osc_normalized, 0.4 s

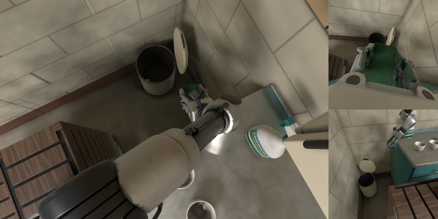R 843 116 880, 13 63 -77, 97 -23 -3, 54. Camera 681 -1 1664, 6 14 -99, 89 -45 -1

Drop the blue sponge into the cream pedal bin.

[0.044, 0.412, -0.451, 0.004, 0.031, 0.010, 0.06]
